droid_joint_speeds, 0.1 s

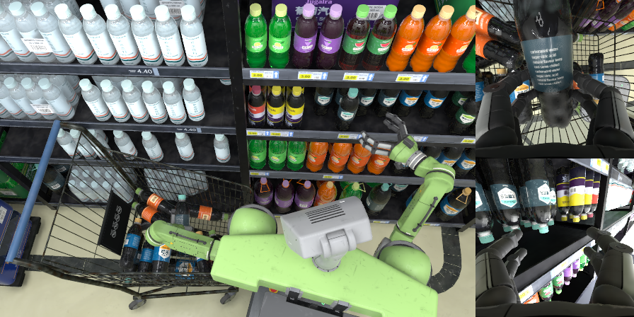R joints 17 -10 68 86 103 -100 -91, 556 -97 1246, 59 80 -9, -80 59 6, 102, tips 18 -59 146, 18 59 147, -18 59 147, -18 -58 147. L joints 89 -27 67 52 61 -118 48, 181 547 758, 36 -7 -93, 8 -99 11, 57, tips 18 32 146, 18 -41 146, -18 -36 146, -18 37 146. Torso joints 685. Base. Camera -250 86 2432, 43 17 -88, 27 -96 -5

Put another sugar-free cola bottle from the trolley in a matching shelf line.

[0.05, 0.24, -0.05, -0.24, 0.71, -0.21, -0.04, 0.19, 0.000, 0.000, 0.000, 0.000, 0.000, 0.000, 0.000, 0.000, 0.000, 0.000, 0.000, 0.000, -0.15, -0.12, 0.43, -0.06, 0.87, -0.39, -0.06, 0.67, 0.000, 0.000, 0.000, 0.000, 0.000, 0.000, 0.000, 0.000, 0.000, 0.000, 0.000, 0.000, 0.000, 0.000, 0.000, 0.00]
